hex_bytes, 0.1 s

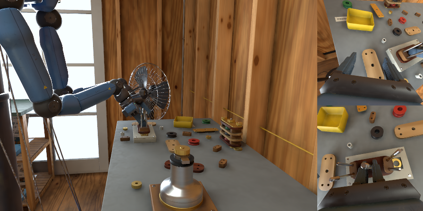R -73 313 1091, 57 82 7, 13 0 -99, 17. L -76 301 1284, 65 68 -35, -40 -8 -91, 78. Base. Camera 1227, 0 20 98, 100 0 0

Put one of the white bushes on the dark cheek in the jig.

800800800800800800A918008008008008008002B7800800800
